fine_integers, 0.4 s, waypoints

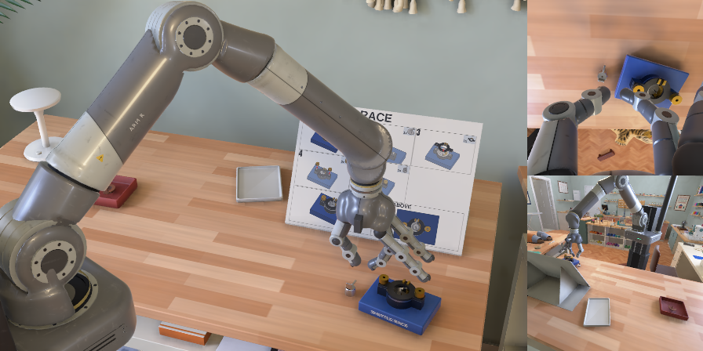R 629 -154 104, 6 1 -100, 38 -92 1, 13, tips 0 -19 176, 30 123 159, 0 17 178, -30 125 157. Base. Camera -292 -787 1013, 60 59 -54, 69 -73 -3
62926,-15401,10396,30766,6165,897,1311,0,-1918,17583,3034,12256,15897,0,1723,17832,-3034,12509,15652,0,0,0

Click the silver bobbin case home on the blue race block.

62384,-13940,10171,25715,17405,1093,1281,0,-1904,17589,3034,12556,15597,0,1710,17836,-3034,12550,15681,8,-8,3
